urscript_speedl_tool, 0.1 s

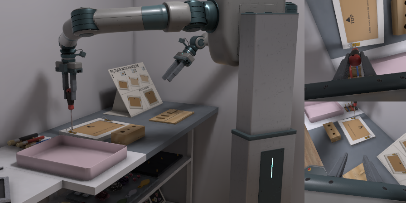R 79 336 2134, -64 71 -29, -41 1 91, 50. L -385 385 1875, 0 100 0, 83 0 -55, 33. Base. Camera 580, 0 21 98, 100 0 0

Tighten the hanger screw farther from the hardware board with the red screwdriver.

speedl(in_tool([0.000, 0.000, 0.000, 0.00, 0.00, 0.00]), a=5) # right
rq_move(155) # right
speedl(in_tool([0.000, 0.003, 0.034, 0.01, 0.00, -0.89]), a=5) # left
rq_move(254) # left
set_base([0.000, 0.000, 0.00])
